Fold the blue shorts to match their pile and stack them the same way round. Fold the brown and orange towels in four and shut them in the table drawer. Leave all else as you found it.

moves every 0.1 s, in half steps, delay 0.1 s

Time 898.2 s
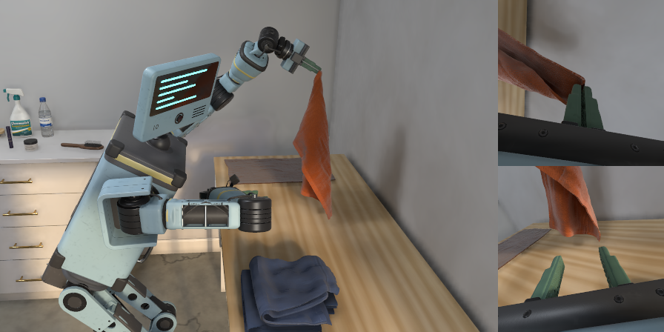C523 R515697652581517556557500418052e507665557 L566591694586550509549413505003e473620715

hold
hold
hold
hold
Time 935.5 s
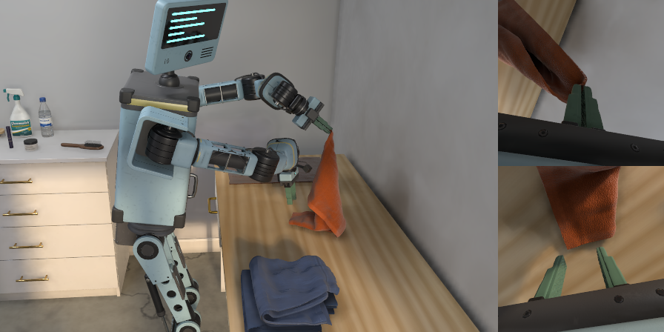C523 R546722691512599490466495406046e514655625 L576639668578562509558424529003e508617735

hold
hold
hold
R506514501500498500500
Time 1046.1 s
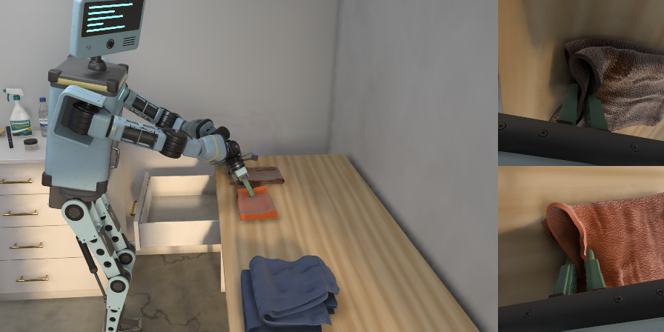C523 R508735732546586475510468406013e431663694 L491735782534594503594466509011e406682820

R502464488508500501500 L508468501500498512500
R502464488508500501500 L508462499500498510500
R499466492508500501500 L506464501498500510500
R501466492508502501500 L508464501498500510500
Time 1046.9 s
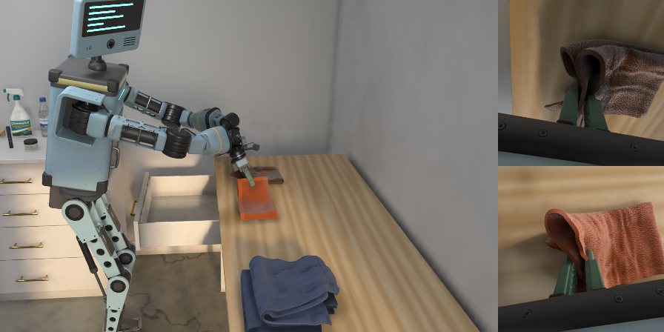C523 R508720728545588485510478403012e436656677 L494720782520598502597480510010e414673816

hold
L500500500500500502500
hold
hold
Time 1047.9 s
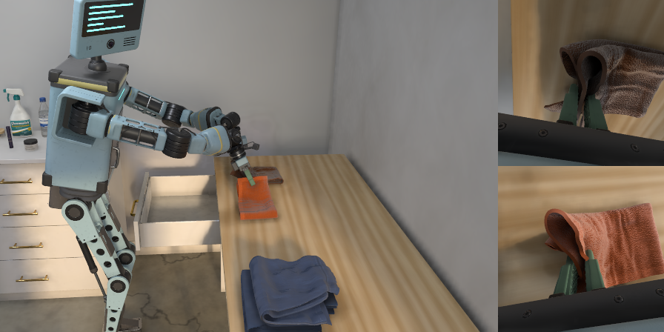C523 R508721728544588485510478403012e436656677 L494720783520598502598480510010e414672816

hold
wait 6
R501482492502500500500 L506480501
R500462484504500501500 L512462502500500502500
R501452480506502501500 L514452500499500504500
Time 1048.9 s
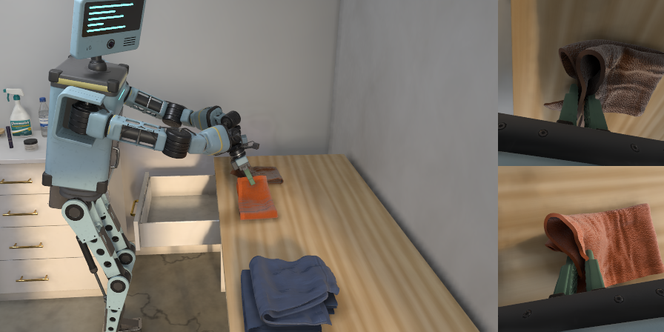C523 R508716726545588486510479403012e437654674 L495716783519598502598480510010e415670816

R501458480506502501500e507474467 L512456500501500506500
R503456482504500501500 L514454502
R501454482504500501500 L516452502499500504500
R501454482504500501500 L514454502499500504500
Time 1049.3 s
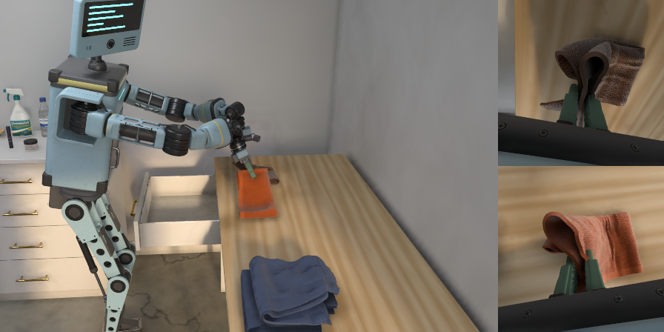C523 R508707722544589489510483402012e438649667 L498706783516599502598484510010e419663813

R501452482506500501500 L512452500499500504500
R499448484506500501500 L506448501499500504500
R496442485 L500442502499500506500
R494440489504500501500 L496440501e509472493
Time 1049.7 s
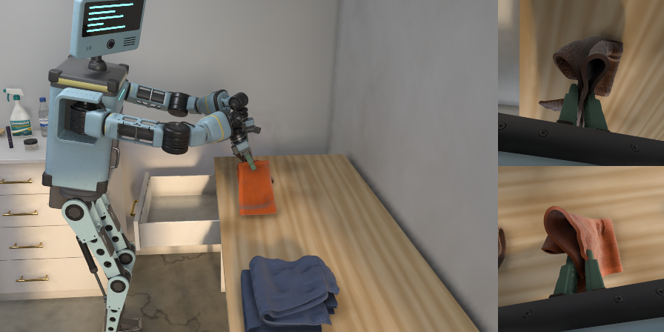C523 R508695718544590492510486401012e439645660 L500695783513599501599487510010e422656812

R494440489506500501500 L495438503499500504500e509472493
R494440487 L496440501501500506500e511468494
R492444489504502501500 L493444503501500506500e510466498
R479458493506502501500 L481458505499500506500e502480514
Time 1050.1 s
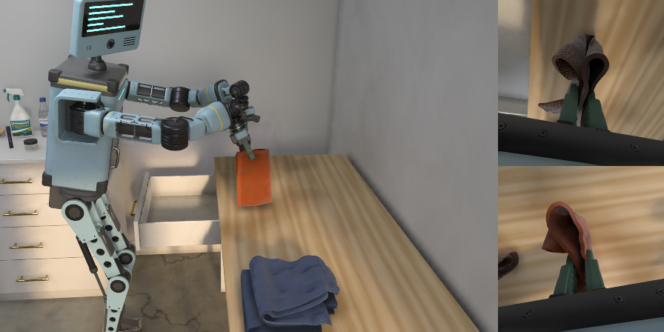C523 R507683716543590495510489401012e439639656 L498682784510599502599490510010e424649811

R466474495506500501500 L468472509499500504500e493492533
R458490495 L460488508499500506500e490500541
R458488497504500501500 L460488508499500506500e490496541
R460486496506500501500 L460486508499500506500e490492539
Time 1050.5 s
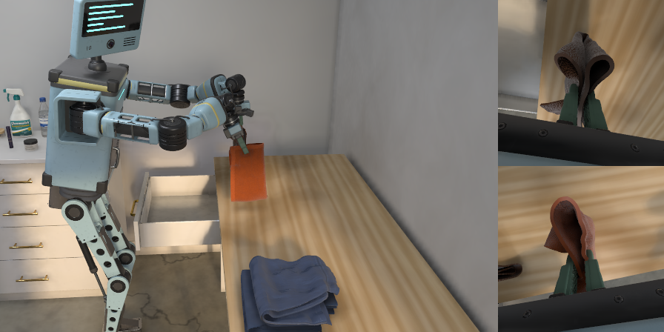C523 R499678715543590498510493401012e437638649 L491678785507600501599493510010e422648819

R458488495506500501500 L460486508499500506500e490490539
R450494496e492496472 L454492507499500506500e485496542
R443498499502500500500 L448498508e482498548
R439498499502500500500 L446500510499500504500e478496549
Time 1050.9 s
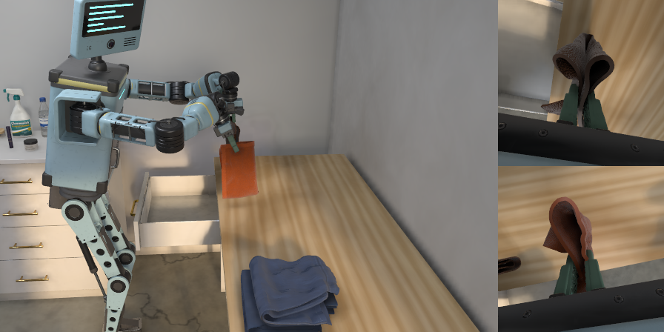C523 R488676714543590500510495401012e435638643 L481676787505600501599495510010e419647829

R438504496 L446502510e478494547
R439502499504500501500 L446500508499500504500e479490545
R441502499 L446500508e477488543
R440500497 L446500508499500504500e477484541
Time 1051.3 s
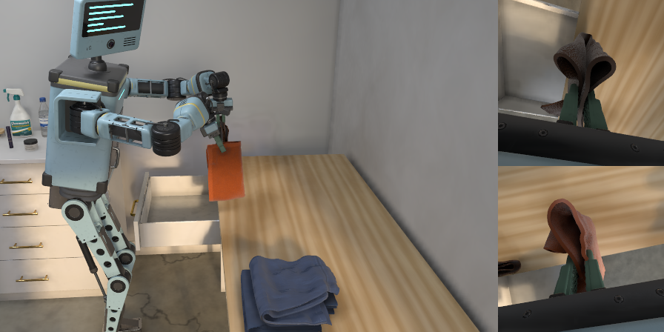C523 R475677713543590502510497401012e433639638 L469676789504600501599496510010e414646839

R440500497502500500500 L446500508e477482541
R439502499 L446502510499500504500e476482539
R439500499 L446498510499500504500e476478537
R439500499502500500500 L448498508499500504500e474476534
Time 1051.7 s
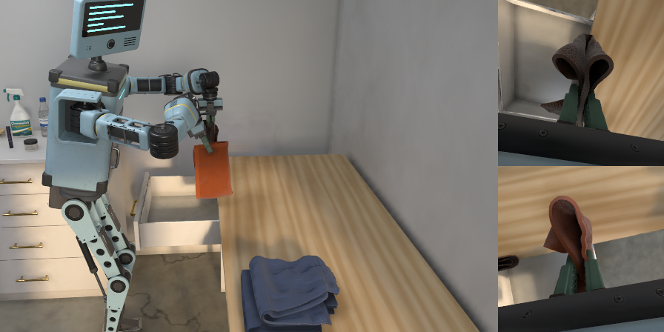C523 R461676713543590503510498401012e432639635 L458676791502600501599498510010e409641848

R440504497504500503500 L446504508e475478532
R442500497 L446498508499500504500e475474532
R444500497 L450500508e475476529
R466502499 L469502505e485486518
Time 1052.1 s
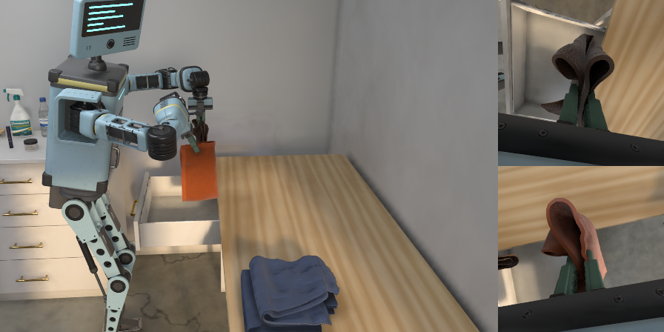C523 R448677712542591504510500401012e431640634 L446677792500600500599500511010e403636855

R490500500
R500502500
L502498498500500502500
L500498500
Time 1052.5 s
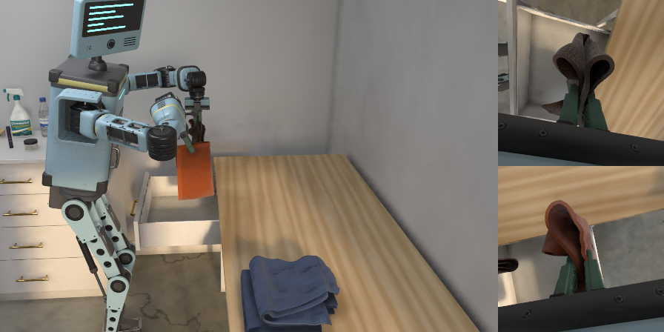C523 R447677712542591504510500401012e431641634 L445677792500600500599500511010e403635855

hold
R500498500
L500498502
R500498500
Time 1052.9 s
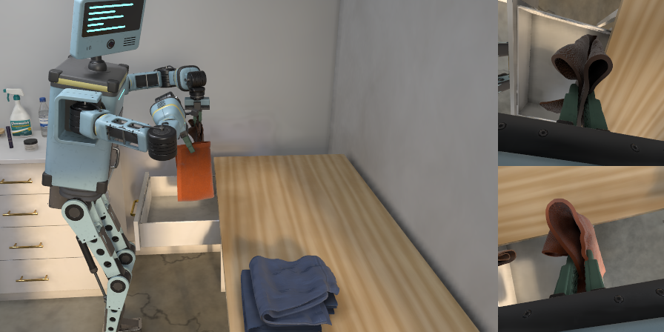C523 R447677712542591504511500401012e431640634 L445677793500600500599500511010e402635855

hold
hold
hold
hold
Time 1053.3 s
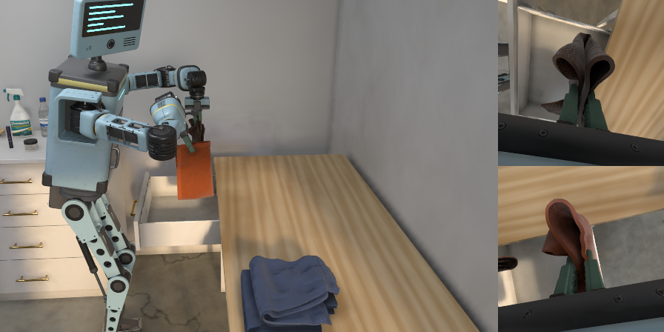C523 R447677712542591504510500401012e431640634 L445676793500600500599500511010e402635855

hold
hold
hold
hold
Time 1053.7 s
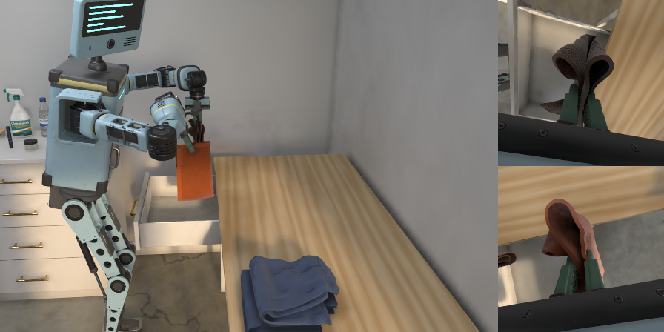C523 R447677712542591504511500401012e431640634 L445676793500600500599500511010e402635855

hold
hold
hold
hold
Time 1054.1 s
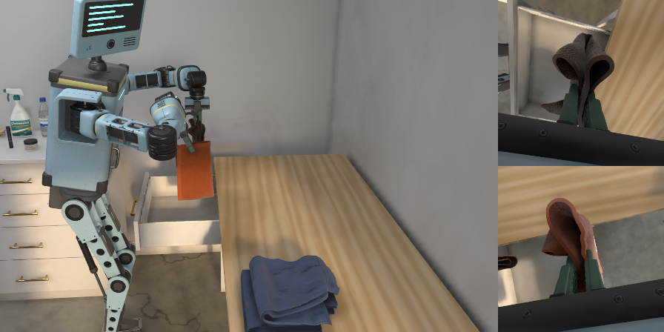C523 R447677712542591504511500401012e431640634 L445676793500600500599500510010e402635855

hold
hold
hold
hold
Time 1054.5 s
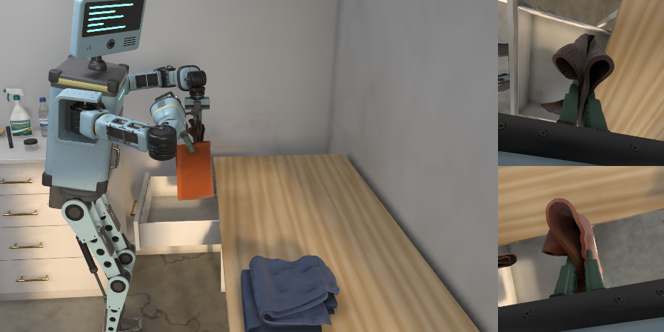C523 R447677712542591504511500401012e431640634 L445676793500600500599500510010e402635855

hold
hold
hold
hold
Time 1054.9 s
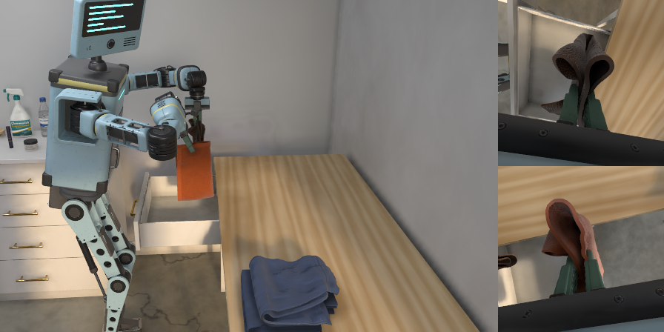C523 R447677712542591504510500401012e431640634 L445676793500600500599500510010e402635855

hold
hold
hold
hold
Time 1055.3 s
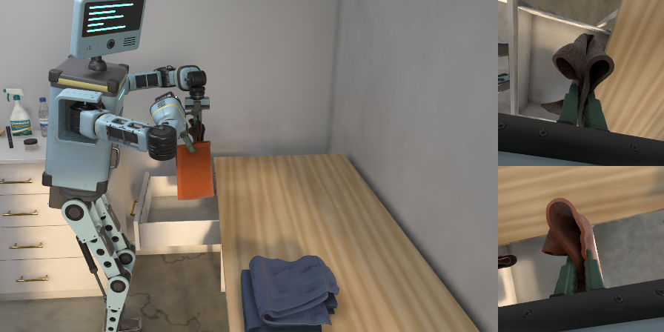C523 R447677712542591504510500401012e431640634 L445676793500600500599500510010e402635855

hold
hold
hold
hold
